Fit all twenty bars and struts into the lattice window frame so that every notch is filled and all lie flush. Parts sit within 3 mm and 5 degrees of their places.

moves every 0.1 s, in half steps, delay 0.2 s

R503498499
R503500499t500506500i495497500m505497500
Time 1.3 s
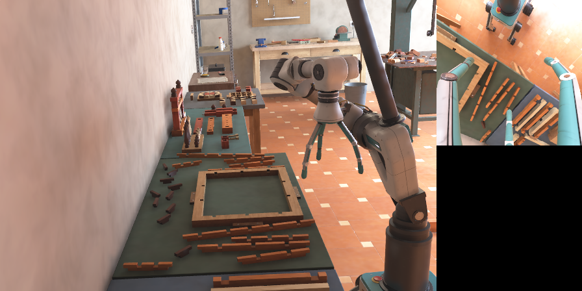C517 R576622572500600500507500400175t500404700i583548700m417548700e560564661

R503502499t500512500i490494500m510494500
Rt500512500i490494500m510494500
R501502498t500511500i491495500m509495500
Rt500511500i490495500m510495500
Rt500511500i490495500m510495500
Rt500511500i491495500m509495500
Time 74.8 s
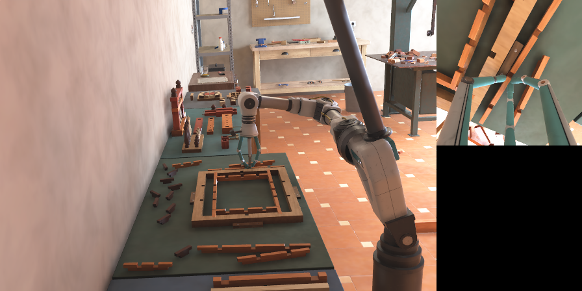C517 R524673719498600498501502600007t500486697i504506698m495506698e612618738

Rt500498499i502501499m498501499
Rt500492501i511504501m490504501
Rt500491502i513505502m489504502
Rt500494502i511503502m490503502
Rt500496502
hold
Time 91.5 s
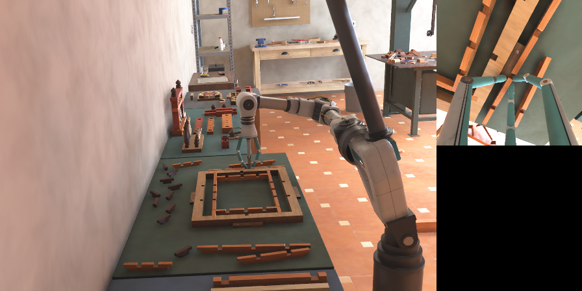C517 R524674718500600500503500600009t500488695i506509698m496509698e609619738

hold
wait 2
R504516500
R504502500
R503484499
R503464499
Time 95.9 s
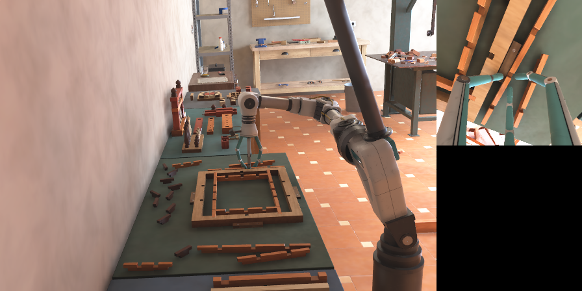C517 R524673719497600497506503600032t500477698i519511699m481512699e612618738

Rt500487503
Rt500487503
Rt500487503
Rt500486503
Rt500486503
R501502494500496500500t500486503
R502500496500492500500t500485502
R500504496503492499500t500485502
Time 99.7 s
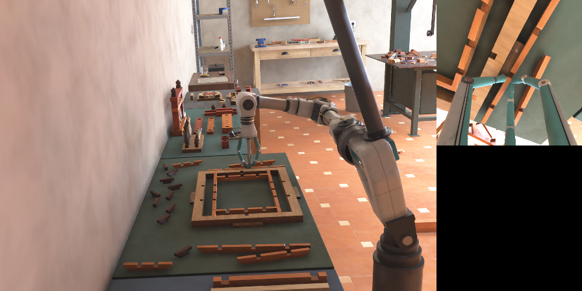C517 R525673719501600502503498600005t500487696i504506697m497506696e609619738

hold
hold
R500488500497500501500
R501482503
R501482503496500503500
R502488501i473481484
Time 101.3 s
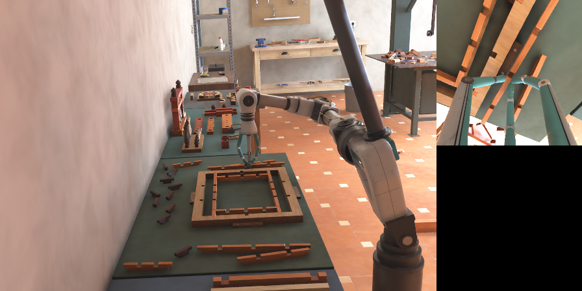C517 R524670719500600500503500600005t500487697i504506697m496506696e610618738

R502504535494494504500
R502508532494494504500
R503514521
R502516510
R502512501
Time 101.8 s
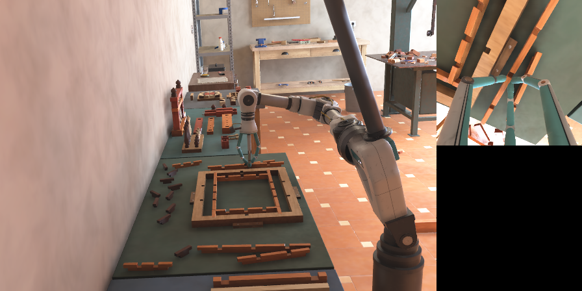C517 R525671724498600496500504600005t500487697i504506697m496506696e613617738

hold
hold
hold
Rt500517494i479485489m519486490
Rt500506498i493495497m507495497
Rt500499500i501500500m499500500
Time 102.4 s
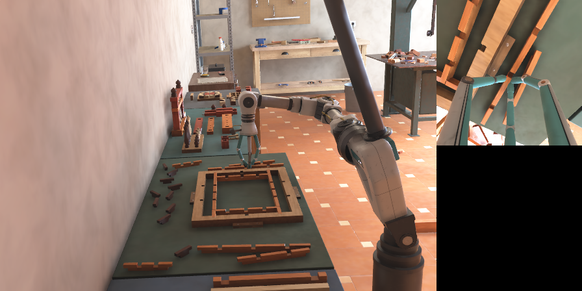C517 R525674725498600496499504600005t500487697i504506697m496506696e613617738

Rt500499500i501501500m499501500
Rt500499500i501501500m499501500
Rt500498500i501501500m498501500
Rt500494500i506502500m494502500
Rt500491502i511504501m490503502
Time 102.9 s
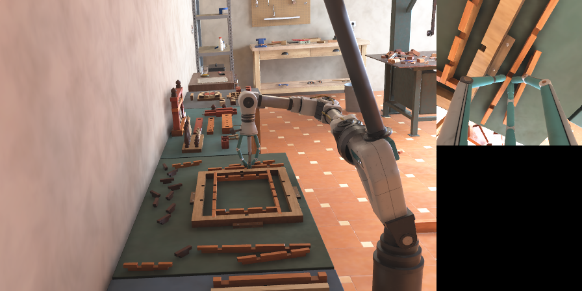C517 R525673725498600496499504600011t500484697i506508698m494508697e613617738

Rt500493502i511503501m490503502
Rt500498502i508502501m492502502
Rt500502501i504501501
Rm497500501
Rt500501500
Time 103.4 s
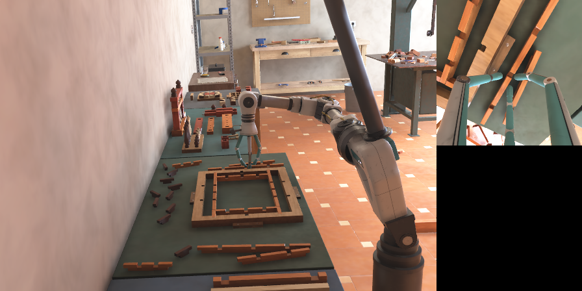C517 R524673725498600496499504600031t500476699i518511699m483511699e613617738

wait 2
R502496501500498500500
R502494501500496500500
R502498501503496499500
R502502496505498498500
R501506494506498496500
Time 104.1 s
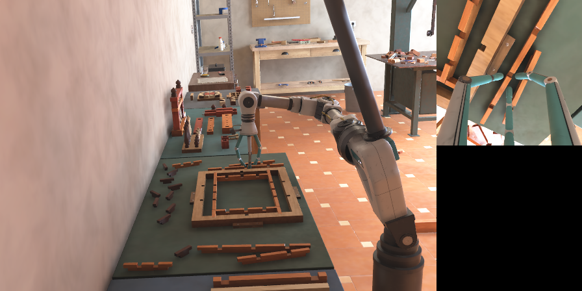C517 R525673726498600496498504600032t500477699i519512699m480511700e613617738

R501506494506500496500
R500504496
R502500496503500499500
R502498496
hold
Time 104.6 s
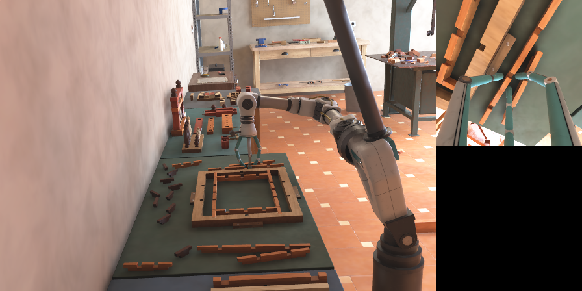C517 R524675725500600500497500600032t500477699i519512699m480511700e612618738

hold
Rt500505500i496497500m505497500
Rt500511500i491494500m510495500
Rt500511500i490494500m511494500
Rt500503499i496498498m505497498
Rt500510496i487492494m513491494
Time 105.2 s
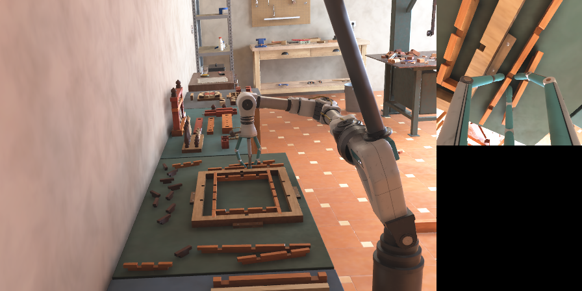C517 R525675725500600500497500600018t500485699i514508699m487508700e612618738

Rt500521490i477484487m524484486
Rt500527488i470481484m530481483
Ri475483486
Rt500527489i474481485m526481485
hold
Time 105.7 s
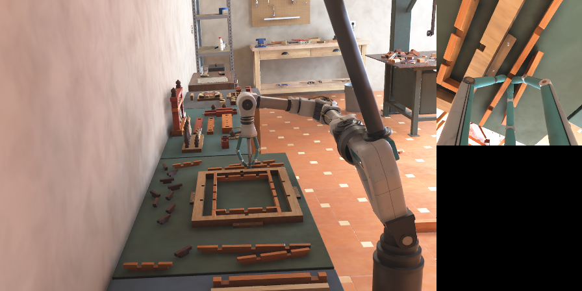C517 R525675725500600500497500600006t500487698i504506696m496506696e612618738

R501488498t500526490i474481486m526480485
R501470498m526481485
R501452498
R501438498
R503446499
R503464499
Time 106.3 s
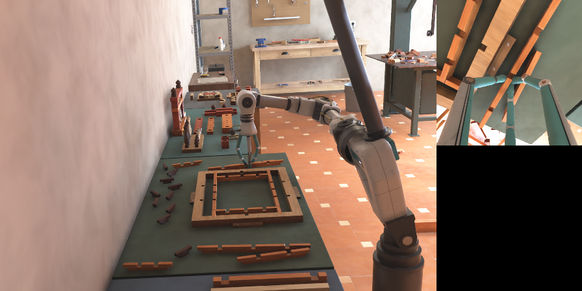C517 R524672725500600500497500600005t500487698i504506696m496506696e611618738

R502482496
R502492496
hold
hold
R503482490500504500500
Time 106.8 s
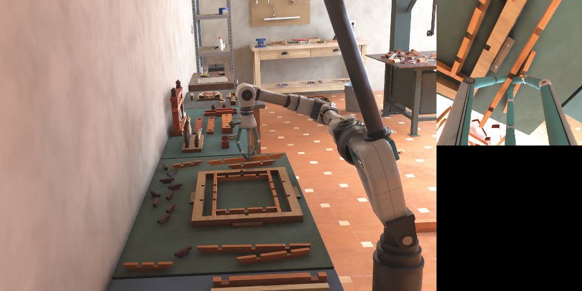C517 R524665725500600500497500600005t500487698i504506696m496506696e609618738

R503470481502510501500
R505466464502520501500
R507472452502528501500
R508482437500536500500
R508490428500542500500
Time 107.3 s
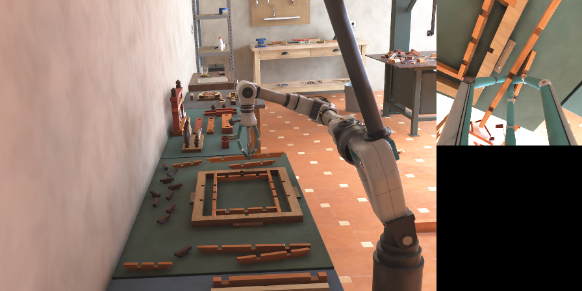C517 R525661722500600501504499600005t500487698i504506696m496506696e608618738

R509496421500544500500
R510496420502546501500
R511496418501548503500
R511496418501548503500e476502499
R510496420499548502500e472500497
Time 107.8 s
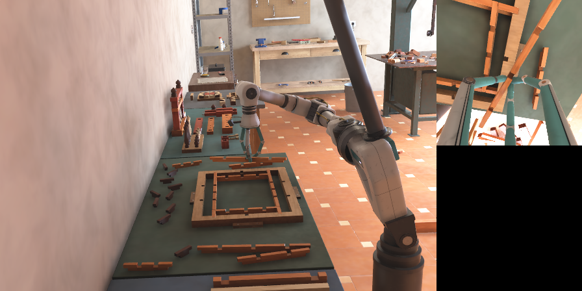C517 R526660706500600502537499593005t500487698i504506696m496506696e603619738

R510496420499548502500e467500494
R508498419500548500500e462500494
R510498420500548500500e459504493
R511498418499548502500
R511498418499548502500
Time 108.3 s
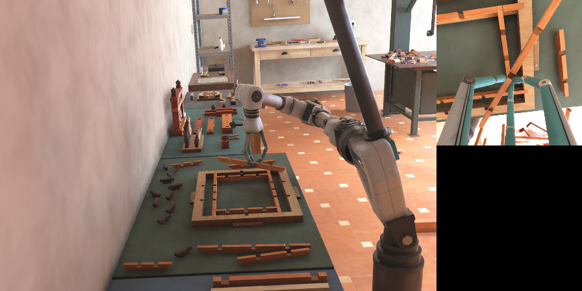C517 R528660691499600502564499577005t500487698i504506696m496506696e597619737

R511498418499548502500
R511496418501548503500
R510496420501548503500
R508496419501548503500
R508498419499548502500e438496475
